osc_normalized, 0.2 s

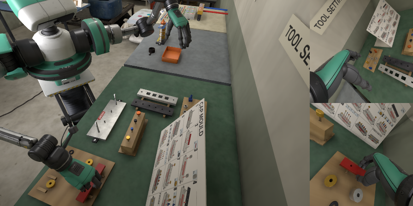R 638 -120 40, 0 0 -100, 83 55 0, 24, tips 15 28 124, 23 67 125, 6 67 125, -10 42 56, -22 41 51. L 401 461 350, 0 0 -100, -100 0 0, 96, tips 15 12 123, 21 -106 124, 4 -106 125, -13 -107 122, -28 -104 102. Base. Camera 968 -104 702, -56 46 -70, 60 80 4

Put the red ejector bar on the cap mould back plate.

[-0.094, 0.073, 0.051, 0.001, 0.001, 0.012, 0.81, 0.000, 0.000, 0.000, 0.000, 0.000, 0.000, 0.000, 0.000, 0.000, 0.002, 0.010, -0.004, 0.000, 0.000, 0.000, 0.000, 0.000, 0.000, 0.000, 0.000, 0.000, -1.00, 0.000, 0.000, 0.000, 0.000, 0.000, 0.000, 0.000, 0.000, 0.000, 0.000, 0.000, 0.000, 0.000, 0.000, 0.000, 0.000, 0.000, 0.000]
